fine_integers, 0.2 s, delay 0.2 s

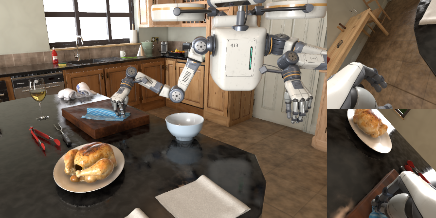R 148 -574 78, 3 0 -100, 88 -47 2, 0, tips 14 43 125, 25 47 125, 2 49 126, -10 43 56, -22 42 51. L 422 142 172, -3 4 -100, -99 -12 2, 30, tips 15 -24 124, 24 -70 125, 6 -70 125, -10 -40 66, -21 -39 60. Camera 1382 -249 511, -95 -9 -31, -9 100 -2
14842,-57437,7826,26793,16090,330,0,1356,4297,12524,2538,4697,12460,166,4907,12594,-1011,4331,5556,-2199,4172,5077,42226,14191,17153,-23390,20738,741,3033,1516,-2439,12432,2362,-6966,12495,647,-6978,12535,-962,-4007,6593,-2130,-3903,5967

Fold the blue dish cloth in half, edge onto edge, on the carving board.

15139,-57411,7626,26792,16096,333,0,1606,5647,11974,2238,4547,12310,516,4457,12144,-1011,4231,5806,-2199,4172,5276,42228,14190,17152,-23390,20737,741,3036,1502,-2440,12427,2352,-6984,12477,637,-6998,12499,-966,-3998,6592,-2076,-3913,5906
